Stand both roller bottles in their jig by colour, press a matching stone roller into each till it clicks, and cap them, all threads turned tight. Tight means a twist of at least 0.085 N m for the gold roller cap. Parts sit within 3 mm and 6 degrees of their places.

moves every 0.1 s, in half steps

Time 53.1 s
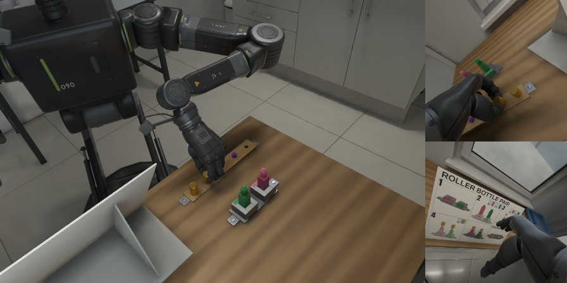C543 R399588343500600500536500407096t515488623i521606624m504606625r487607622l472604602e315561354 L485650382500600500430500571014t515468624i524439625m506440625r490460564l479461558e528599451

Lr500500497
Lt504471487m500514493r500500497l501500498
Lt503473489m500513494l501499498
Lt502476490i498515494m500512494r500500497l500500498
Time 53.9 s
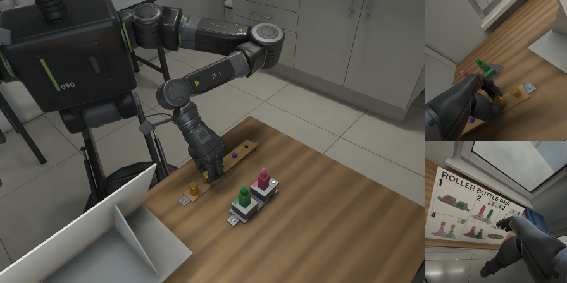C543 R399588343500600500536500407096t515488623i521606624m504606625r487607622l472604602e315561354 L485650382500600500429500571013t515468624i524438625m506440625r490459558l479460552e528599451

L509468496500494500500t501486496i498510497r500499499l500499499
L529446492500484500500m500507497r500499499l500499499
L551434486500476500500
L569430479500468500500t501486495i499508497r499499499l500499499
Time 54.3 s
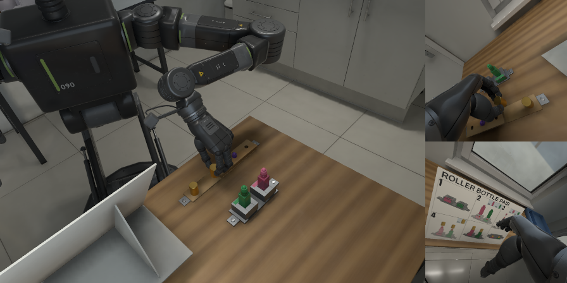C543 R399588343500600500536500407096t515488623i521606624m504606625r487607622l472604602e315561354 L492640380500600500421500562014t515469624i524439625m506441625r490458557l478459551e528596451

L578432475500466500500m500506497r499499499e503466499
L583436475501466498500
L586438475501466498500t501483495i498509497m500507497r500499499
L581450474500468500500t502478493i497511496m499509496r500499500
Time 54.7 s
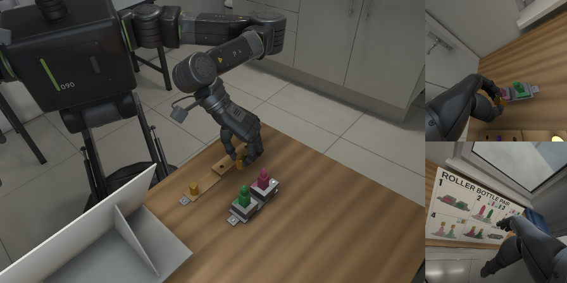C543 R399588343500600500536500407096t515488623i521606624m504606625r487607622l472604602e315561354 L509628374500600501409500541014t515469624i524439625m506441625r490457556l478458551e529590451

L575464477498470499500t502477492i497512496m499510496
L560482483499478497500
L537498490499484497500t502479493
L518508494t502481493m500509496
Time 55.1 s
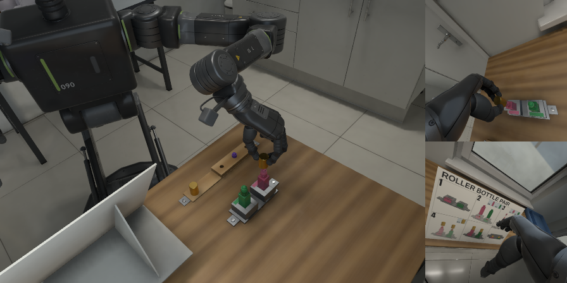C543 R400588343500600500536500407096t515488623i521606624m504606625r487607622l472604602e315561354 L519625371500600500404500528013t515468624i523438625m506441625r490457556l478458551e528589449

L505508499500496500500t502482494i498512496
L500502500500498500500t501483494i499511496m500508496
Lt501484495i499510497m500507497
Lt501485495
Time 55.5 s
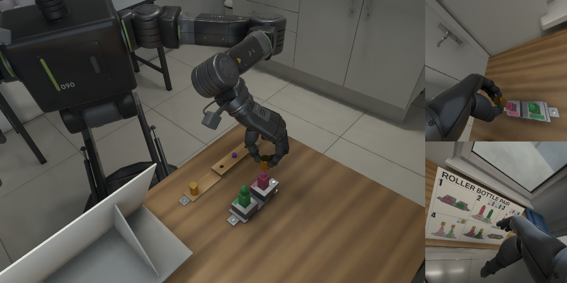C543 R400588343500600500536500407096t515488623i521606624m504606625r487607622l472604602e315561354 L520626371500600500404500527013t515468624i524439625m506441625r490457556l478458551e528590449

hold
Lt501486495i498509497m500506497
Lt501486496
L499498502
Lt501484495i498510497m500507497
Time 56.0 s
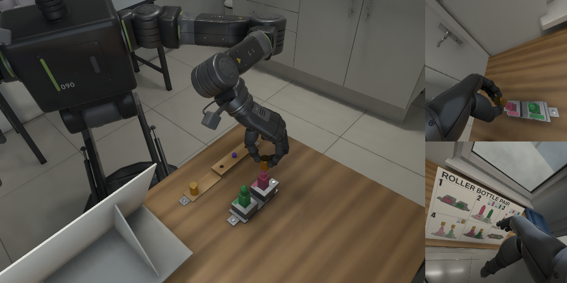C543 R400588343500600500536500407096t515488623i521606624m504606625r487607622l472604602e315561354 L520626371500600500404500527014t515469624i524439625m506441625r490457556l478458551e528590449

hold
L498498503
L497502505493500500500
L497506510486500501500
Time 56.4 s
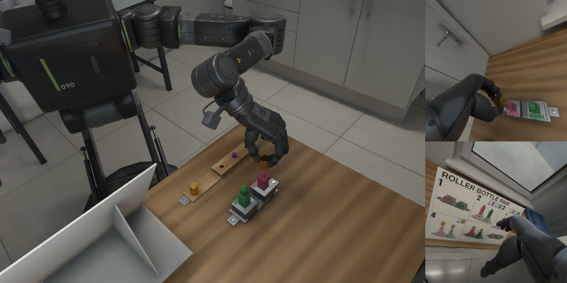C543 R399588343500600500536500407096t515488623i521606624m504606625r487607622l472604602e315561354 L520627371500600499404500527014t515468624i524439626m506441625r490457556l478458551e528590450

L497508510483500501500
L498506511482500503500
L499508509484500504500
L500508507484500504500t502485496i498509497m500506498
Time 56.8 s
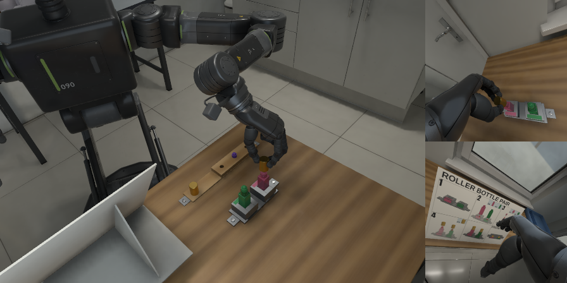C543 R400588343500600500536500407096t515488623i521606624m504606625r487607622l472604602e315561354 L520629372498599487404502527014t515468624i524439626m506441625r490457556l478458551e530591456

L500510507486500503500
L500508507489500503500
L499508506t501487496
L499506502500500500500t501488496i498508497m500505498
